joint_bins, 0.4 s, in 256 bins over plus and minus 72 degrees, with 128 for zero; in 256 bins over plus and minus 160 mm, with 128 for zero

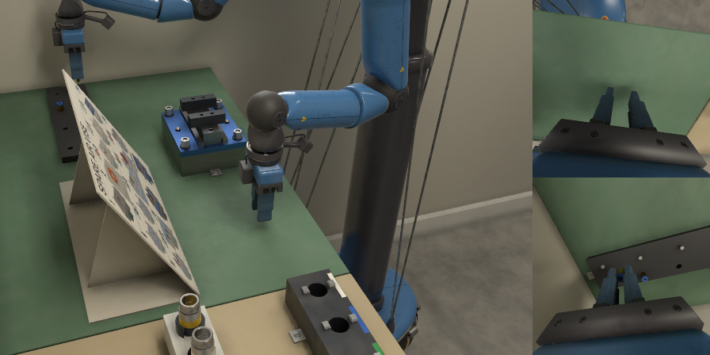R joints 6 30 75 0 -105 -6, 611 -271 953, 1 0 -100, 0 100 0, 15. L joints 22 -20 125 0 -106 -21, 294 299 896, 0 0 -100, -1 100 0, 29. Torso joints 759. Base. Camera 611 1295 1711, -25 -78 -58, -96 28 4

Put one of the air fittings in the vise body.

118 105 176 129 112 138 18 128 128 128 128 128 128 78 128 128 128 128
